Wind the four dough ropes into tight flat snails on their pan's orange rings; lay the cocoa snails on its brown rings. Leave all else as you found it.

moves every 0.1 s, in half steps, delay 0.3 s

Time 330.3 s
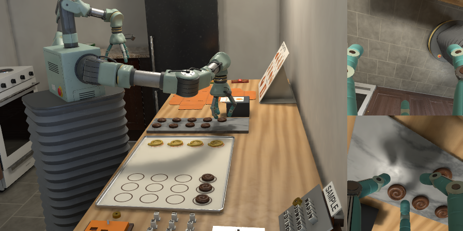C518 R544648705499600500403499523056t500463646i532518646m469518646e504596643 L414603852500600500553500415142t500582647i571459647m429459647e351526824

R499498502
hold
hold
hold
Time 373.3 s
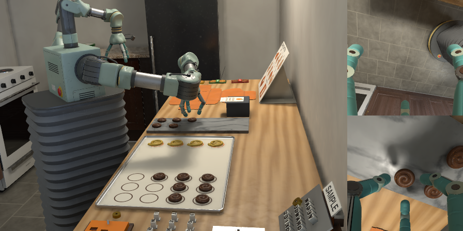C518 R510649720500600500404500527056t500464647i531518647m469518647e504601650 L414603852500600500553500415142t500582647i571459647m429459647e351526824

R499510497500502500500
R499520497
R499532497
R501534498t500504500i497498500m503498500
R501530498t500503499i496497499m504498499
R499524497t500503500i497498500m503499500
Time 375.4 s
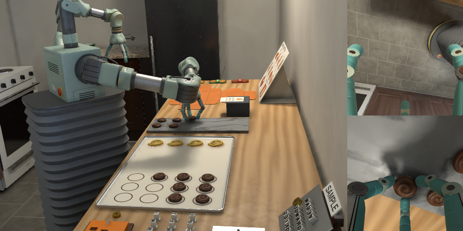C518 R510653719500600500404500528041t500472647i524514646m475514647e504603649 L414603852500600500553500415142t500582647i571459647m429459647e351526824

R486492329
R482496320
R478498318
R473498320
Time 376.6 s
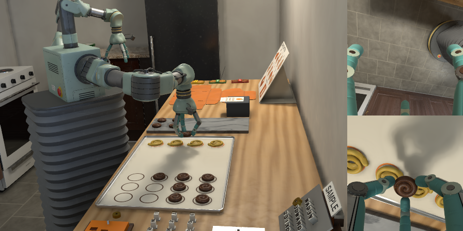C518 R501648644500600500404500528040t500472647i524514646m475514647e467580583 L414602852500600500553500415142t500582647i571459647m429459647e351526824

R444498328
R440502328
R437506329
R433514331e407480493
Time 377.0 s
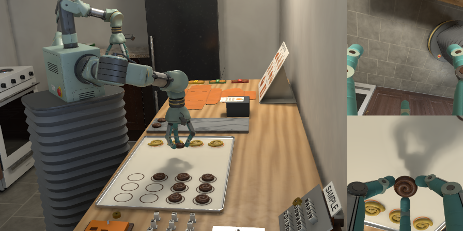C518 R493648615499600500404499528040t500472647i524514646m475514647e443563574 L414602852500600500553500415142t500582647i571459647m429459647e351526824

R432522335
R433528349
R439530368
R456524406
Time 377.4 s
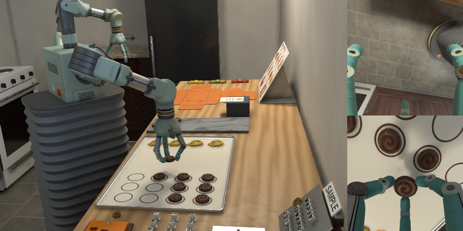C518 R484649587499600500404499528040t500472647i524514646m476514647e424556572 L414602852500600500553500415142t500582647i571459647m429459647e351526824

R472518441
R485508472
hold
hold
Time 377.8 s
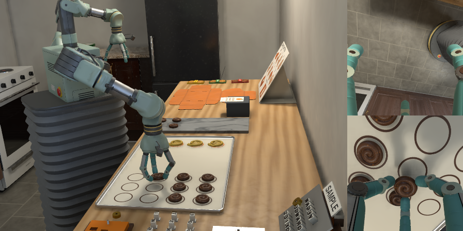C518 R474654564500600500404500528040t500472647i524514646m476514647e415557571 L414602851500600500553500415142t500582647i571459647m429459647e352526824

hold
R497498501
hold
hold
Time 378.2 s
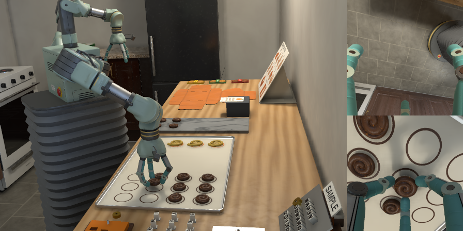C518 R472655561499600500404500528040t500472647i524514646m476514647e414558571 L414602852500600500553500415142t500582647i571459647m429459647e352526824

R498498504
hold
hold
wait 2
R496508500
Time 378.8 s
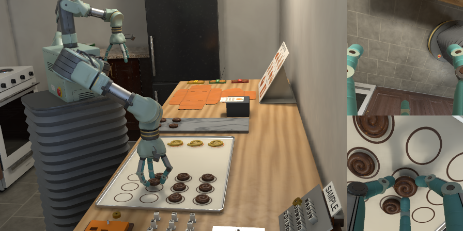C518 R472656561499600500404500528040t500472647i524514646m476514647e414558571 L414602852500600500553500415142t500582647i571459647m429459647e352526824

R496516500
R496522498
R498518499
hold
Rt500502499i499499500m502498499
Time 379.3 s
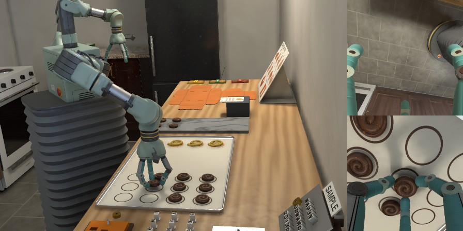C518 R472657561499600500404499528040t500472647i524514646m476514647e414558570 L414602852500600500553500415142t500582647i571459647m429459647e352526824

Rt500501500m501499500
Rt500499500i501500500m499500500
Rt500498500i502501500m498501500
Rt500498500
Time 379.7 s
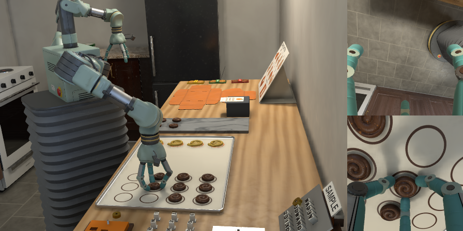C518 R472659561499600500404500528040t500472646i525514646m476514647e415560570 L414602852500600500553500415142t500582647i571459647m429459647e352526824

hold
R498494499t500496500i503502500m497502500
R498478499t500494500i505503500m495503500e488496501
R499460502
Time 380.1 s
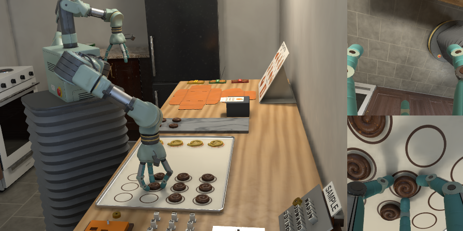C518 R472659561499600500404500528044t500470647i526515646m474515647e415560570 L414602852500600500553500415142t500582647i571459647m429459647e352526824

R507442513i503502500
R519436530
R540446563t500499500
R562462594
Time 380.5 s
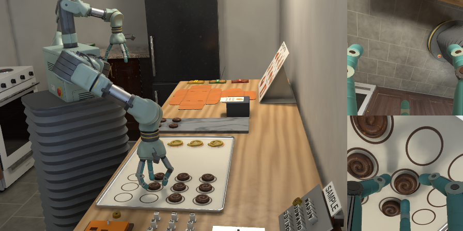C518 R472656561499600500404500528055t500465647i531517646m470518647e414559570 L414602852500600500553500415142t500582647i571459647m429459647e352526824

R575480626e566500502
R580490642e582514502
R574496654e590526503
R567498660
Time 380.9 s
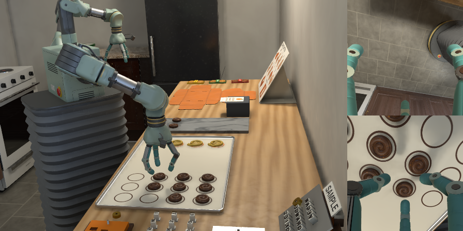C518 R479648572500600499404500528056t500464647i532518646m469518647e417554572 L414602852500600500553500415142t500582647i571459647m429459647e352526824

R558498664
R551498668
R541498671
R534498672
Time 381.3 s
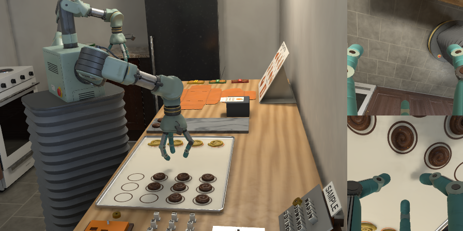C518 R492647597499600499404499528056t500463647i532518646m469518647e431557572 L414602852500600500553500415142t500582647i571459647m429459647e352526824

R524498674
R515498674
R505498675
R496498675e632616594
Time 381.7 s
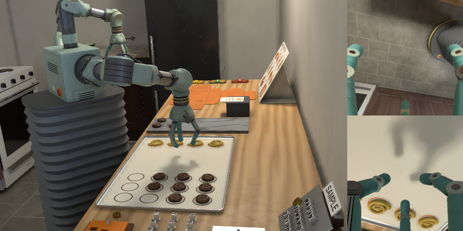C518 R499647625499600499404499528056t500463647i532518646m469518647e450566576 L414602852500600500553500415142t500582647i571459647m429459647e351526824

R485498674e628610615
R478498675
R467500674
R458502670
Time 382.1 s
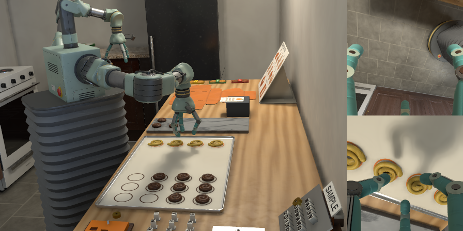C518 R500648654499600500404499528056t500463647i532518646m469518647e471584587 L414602852500600500553500415142t500582647i571459647m429459647e351526824

R452502660
R449502644
R454502611
R465502577
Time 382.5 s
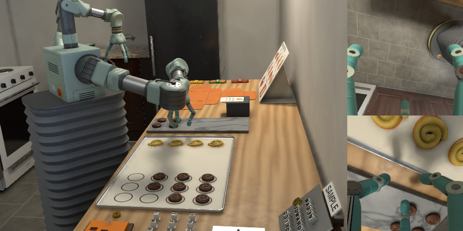C518 R496648682499600499404500528056t500463647i532518646m469518647e491598610 L414602852500600500553500415142t500582647i571459647m429459647e351526823

R480500539
hold
hold
hold
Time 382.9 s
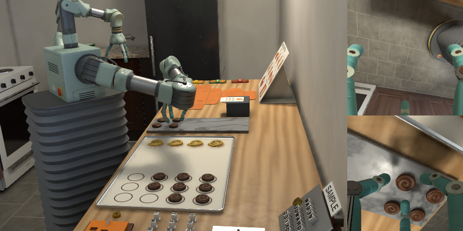C518 R489649701500600499404500528056t500463647i532518646m469518647e500604632 L414603852500600500553500415142t500582647i571459647m429459647e351526823

hold
hold
hold
hold
R498498495
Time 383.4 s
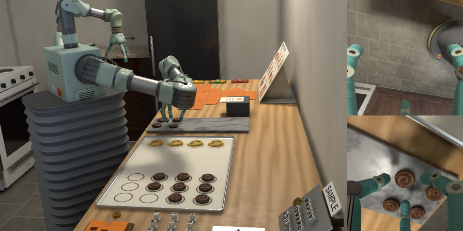C518 R488649702499600500404500528056t500463647i532518646m469518647e500605635 L414602852500600500553500415142t500582647i571459647m429459647e351526823

hold
hold
hold
hold
R500510500
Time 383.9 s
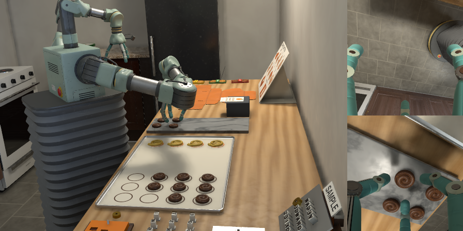C518 R488649702499600500404500528056t500463647i532518646m469518647e500605634 L414603852500600500553500415142t500582647i571459647m429459647e351526823

R499522502
R499534502
R496536503t500504500i496498500m503498500
R499532502501500498500t500503499i497498499m504498499
R498524499t500504499i495498499m505497499
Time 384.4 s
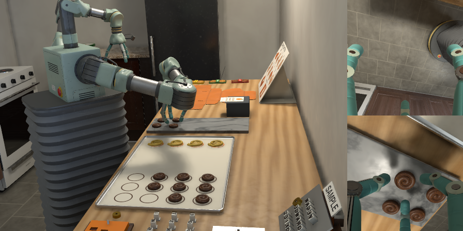C518 R488651702499600500404499528056t500463647i532518646m469518647e500606634 L414603852500600500553500415142t500582647i571459647m429459647e351526823

R498514499t500505500i496498500m504497500
Rt500504501m503498501
Rt500503501i497498501m503498501
Rt500505500i497498500m504498500
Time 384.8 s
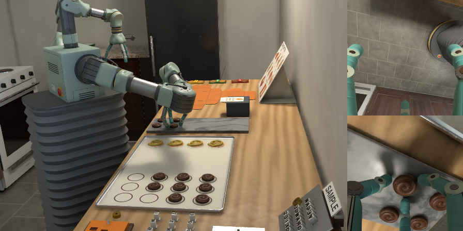C518 R488656702500600500404500528048t500467646i528516646m473516646e499609634 L414603852500600500553500415142t500582647i571459647m429459647e351526823

Rt500501500i499499500m505498500
R499500497t500503499i497498499m504498499
Rt500504498i496497498m505497498
R499498497
R499486497i496498499m504498498
R500470496t500503499
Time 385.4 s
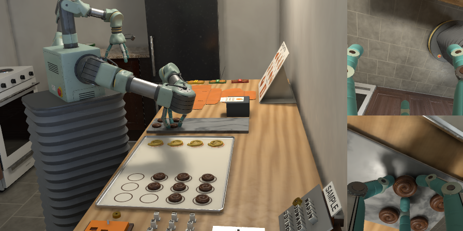C518 R488657703500600500404500528042t500471647i525515647m475514647e499609634 L414603852500600500553500415142t500582647i571459647m429459647e351526824

R506456483
R513450466
R526458430
R538470396
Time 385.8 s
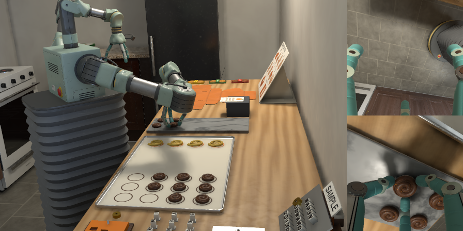C518 R488654702500600500404500528041t500472646i525514646m476514646e499609634 L414603852500600500553500415142t500582647i571459647m429459647e351526824

R545484364
R545492346
R541496337
R535498334
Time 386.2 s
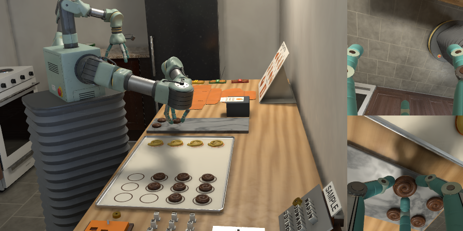C518 R493648691500600500404500528040t500472646i525514646m476514646e497603625 L414603852500600500553500415142t500582647i571459647m429459647e351526823

R527498332
R518496332
R510496330
R503496331
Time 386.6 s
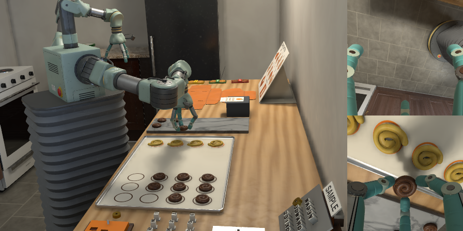C518 R500648664500600500404500528040t500472646i525514646m476514646e484593599 L414602852500600500553500415142t500582647i571459647m429459647e351526823

R495496329
R488496330
R479496330e394420466
R471496333e399438473
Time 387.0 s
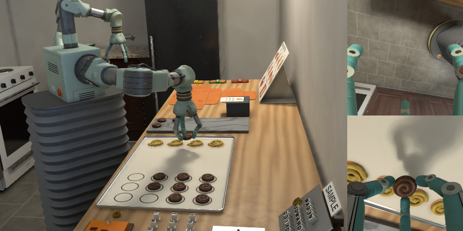C518 R502648637500600500404500528040t500472646i525514646m476514646e464577582 L414602852500600500553500415142t500582647i571459647m429459647e351526824

R464496333
R458496335
R450496338
R442498340
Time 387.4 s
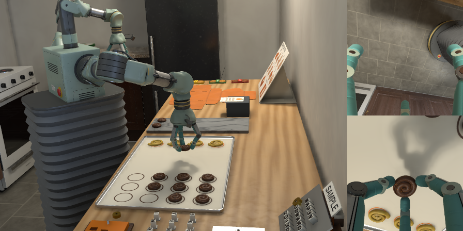C518 R499648609500600500404500528040t500472646i525514646m476514646e446562575 L414602852500600500553500415142t500582647i571459647m429459647e351526824

R434502343i495498498e428486492
R428508346e430498491
R420514349e437510491
R415522354e444516491
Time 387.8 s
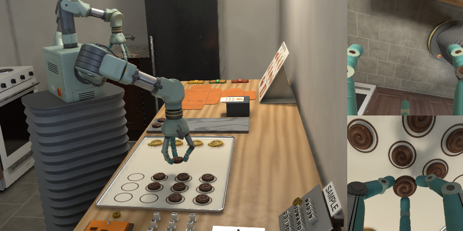C518 R491648582500600500404500528040t500472646i525514646m476514646e431555573 L414602852500600500553500415142t500582647i571459647m429459647e351526824

R416526370e453522492
R422528388e462526492
R441524423
R462518451
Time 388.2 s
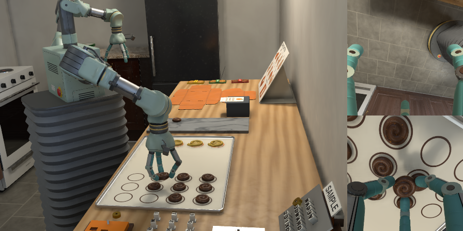C518 R478651557500600500404500528039t500472646i524514646m476514646e420556571 L414602852500600500553500415142t500582647i571459647m429459647e351526824

R481510477
hold
hold
hold
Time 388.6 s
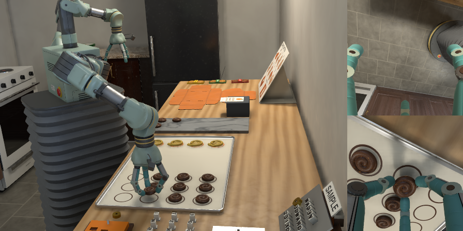C518 R469655544500600500404500528039t500472646i524514646m476514646e414560570 L414602851500600500553500415142t500582647i571459647m429459647e352526824

hold
hold
R498496504
hold
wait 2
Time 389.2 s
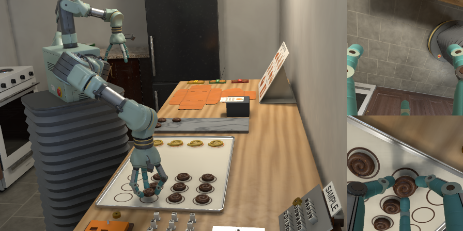C518 R468655543500600500404500528039t500472646i524514646m476514646e414560570 L414602852500600500553500415142t500582647i571459647m429459647e352526824

hold
R496508498
R496518498
R496522498
R496518500
R496510500
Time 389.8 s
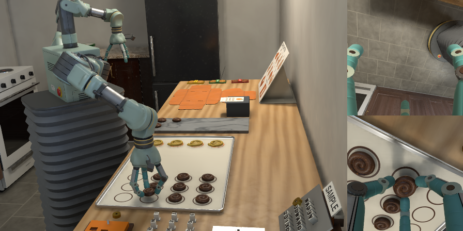C518 R468656544500600500404500528039t500472646i524514646m476514646e414560570 L414602852500600500553500415142t500582647i571459647m429459647e352526824

Rt500502500i498499500m502498500
Rt500501500i499500500m501499500
Rt500499500i501500500m499500500
Rt500498500i502501500m498501500
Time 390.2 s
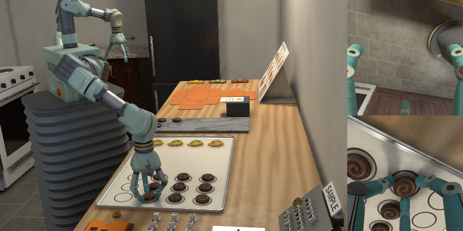C518 R468659543500600500404500528039t500472646i524514646m476514646e415562570 L414602851500600500553500415142t500582647i571459647m429459647e352526824

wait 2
R498494499t500496500i503502500m497502500
R498478499t500494500i505503500m495504500
R499460502
R506442514
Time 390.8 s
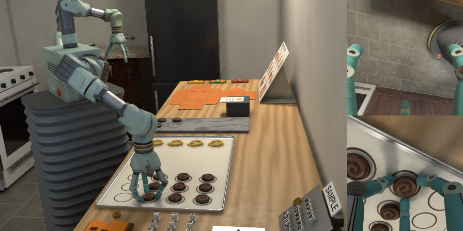C518 R468659544500600500404500528044t500470647i526515646m474514647e415562570 L414602852500600500553500415142t500582647i571459647m429459647e352526824

R518436531
R537444564e511464510
R554460593e525472508
R568478622e539482507
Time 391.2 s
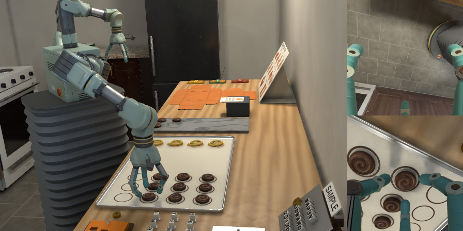C518 R469653544500600500404500528055t500464647i531518646m469518647e414559570 L414602851500600500553500415142t500582647i571459647m429459647e352526824

R572490640e551488506
R571496651e563496505
R567498655e569502506
R560498659e575510507
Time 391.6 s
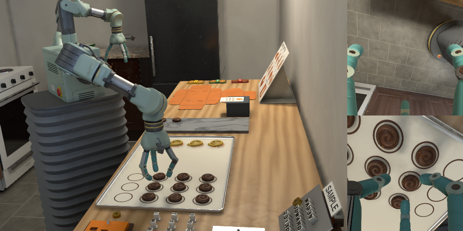C518 R478647560500600500404500528056t500464647i531518646m469518647e417554572 L414602852500600500553500415142t500582647i571459647m429459647e352526824

R555498661e581520508
R550498662e586530508
R544498664e595540512
R537498665e600554515
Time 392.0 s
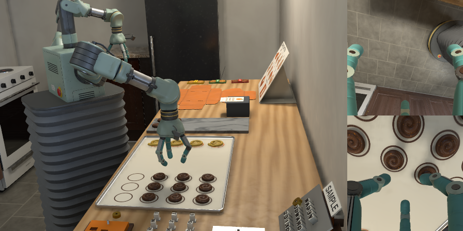C518 R489647585500600499404500527056t500464647i531518646m469518647e428553573 L414602852500600500553500415142t500582647i571459647m429459647e352526824

R532498667
R527498667
R523498667
R517498668
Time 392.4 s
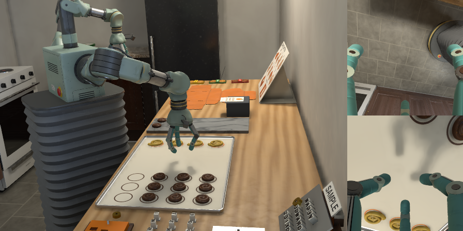C518 R497647612500600499404500528056t500464647i531518646m469518647e442559575 L414602852500600500553500415142t500582647i571459647m429459647e351526824

R512498670
R505498671
R500498671
R494496670
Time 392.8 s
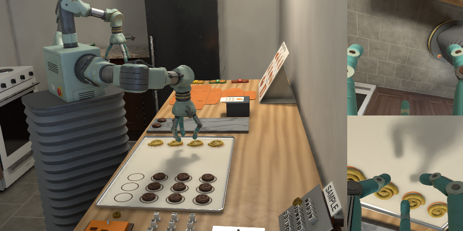C518 R501647640500600500404500528056t500464647i531518646m469518647e461573580 L414602852500600500553500415142t500582647i571459647m429459647e351526824

R488496669
R481498670
R476500670
R470500669e576524671
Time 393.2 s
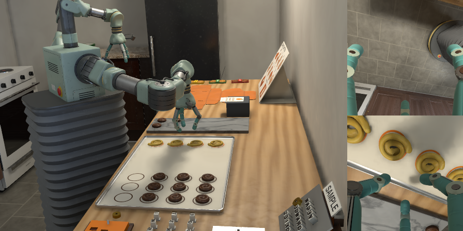C518 R502647668500600500404500528056t500464647i531518646m469518647e482594598 L414602852500600500553500415142t500582647i571459647m429459647e351526824

R467502665e563504671
R463502656e550490662
R464502641
R469502610
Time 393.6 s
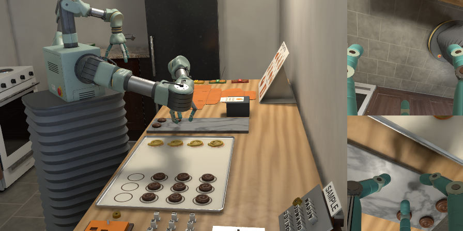C518 R498648696500600500404500528056t500464647i531518646m469518647e497604624 L414603852500600500553500415142t500582647i571459647m429459647e351525824

R475502575e510494581
R484500539e505492543
Re503490520
hold
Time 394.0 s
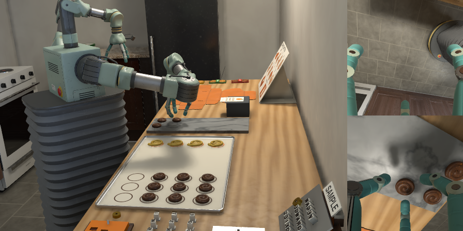C518 R493648719500600499404500528056t500464647i531518646m469518647e504603649 L414603852500600500553500415142t500582647i571459647m429459647e351526823

hold
hold
hold
hold
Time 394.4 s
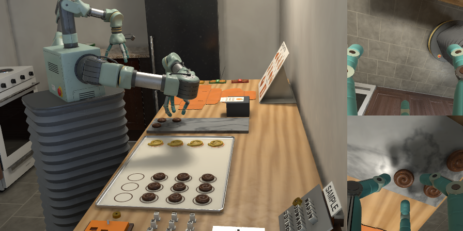C518 R492649723500600500404500528056t500464647i531518646m469518647e505602655 L413603852500600500553500415142t500582647i571459647m429459647e351526824

hold
R500500496
hold
hold
R500498496
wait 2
